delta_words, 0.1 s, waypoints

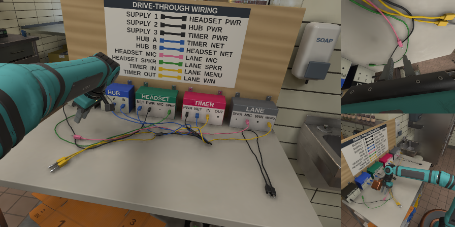R -302 396 700, -47 87 15, -29 1 -96, 26. Base. Camera 490, 3 46 89, 100 -6 0

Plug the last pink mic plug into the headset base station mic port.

R left 18 down 32 near 8 ccw 5 B500500500
